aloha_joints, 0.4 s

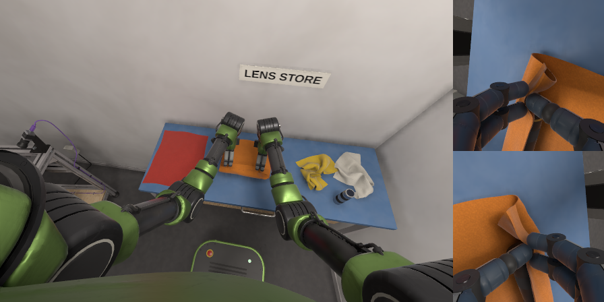R joints -17 21 75 -7 -90 -157, 518 -78 897, -53 0 -85, -84 13 52, 0, tips 0 -5 143, 12 7 145, -12 7 145. L joints -17 21 75 -8 -90 -156, 516 76 897, -53 0 -85, 84 15 -52, 0, tips 0 6 142, 12 -8 145, -12 -8 145. Torso joints 720. Base. Camera 102 11 1710, 51 9 -86, 17 -99 0
[-0.305, 0.370, 1.307, -0.132, -1.574, -2.719, 0.00, 0.000, 0.006, 0.142, 0.012, -0.008, 0.145, -0.012, -0.008, 0.145, -0.300, 0.375, 1.301, -0.122, -1.568, -2.743, 0.00, 0.000, -0.005, 0.143, 0.012, 0.007, 0.145, -0.012, 0.007, 0.145, 0.720, 0.000, 0.000, 0.000]

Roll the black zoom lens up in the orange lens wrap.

[-0.288, 0.446, 1.162, -0.115, -1.560, -2.724, 0.00, 0.000, -0.003, 0.138, 0.012, 0.001, 0.141, -0.012, 0.002, 0.141, -0.293, 0.450, 1.158, -0.115, -1.550, -2.739, 0.00, 0.000, 0.007, 0.137, 0.012, -0.002, 0.140, -0.012, -0.003, 0.140, 0.720, 0.000, 0.000, 0.000]
